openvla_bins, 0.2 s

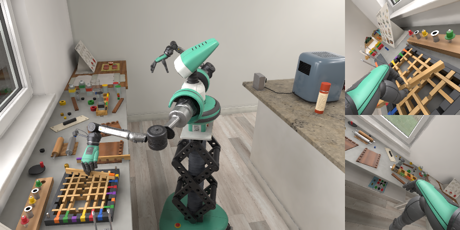R -96 -335 2094, 0 90 44, -100 -1 2, 96, tips 15 -12 123, 21 106 124, 4 106 125, -13 107 122, -28 104 102. L -415 285 1366, 1 90 44, 13 -44 89, 0, tips 15 -35 124, 16 -57 126, 7 -45 63, -10 -42 56, -22 -42 51. Base. Camera 962, -1 -90 -44

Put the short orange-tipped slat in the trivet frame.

128 128 128 128 128 128 255 128 128 128 128 128 128 128 128 128 128 128 128 128 128 128 127 148 87 128 110 120 0 128 128 128 128 128 128 128 128 128 128 128 128 128 128 128 128 128 128
